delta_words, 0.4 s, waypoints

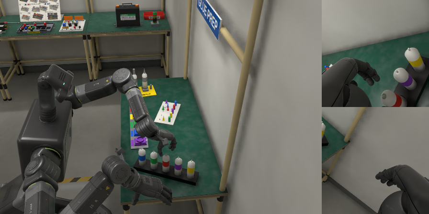R -35 875 637, 0 100 0, 98 0 20, 96, tips 15 -12 123, 21 106 124, 4 106 125, -13 107 122, -28 104 102. L 25 992 992, 0 100 0, -75 0 -66, 49, tips 15 -15 124, 24 -79 125, 6 -79 125, -10 -40 66, -22 -39 60. Base. Camera 1898, 0 60 80, 100 0 0

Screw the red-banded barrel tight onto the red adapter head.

R right 0 tipaway 0 L right 1 down 55 away 1 tipaway 1 open 1t500500500i500501500m500500499r500500501l500500500 B500500500
